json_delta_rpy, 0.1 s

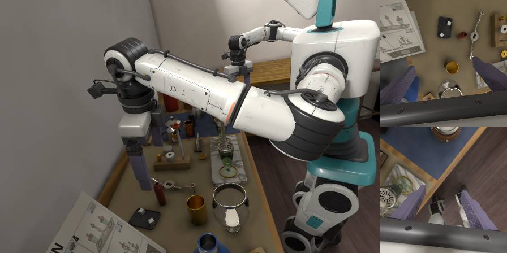R 401 -81 1003, 0 1 -100, -51 -86 -1, 78. L 361 582 1115, 19 -10 -98, 44 -88 17, 128. Base. Camera 8 871 1430, 54 -70 -47, -83 -53 -16

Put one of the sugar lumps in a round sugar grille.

{"left": {"position": {"x": 8.8, "y": -6.0, "z": -9.5}, "rotation": {"roll": -0.1, "pitch": 0.3, "yaw": -1.5}}}
